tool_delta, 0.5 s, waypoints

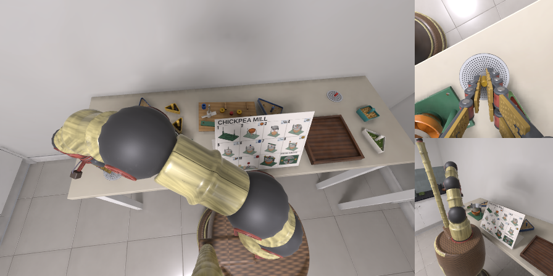R -415 762 243, 0 100 0, -95 0 30, 9. Camera 870, 1 89 46, 100 -1 0

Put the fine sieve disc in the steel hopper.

R448446414501501513491
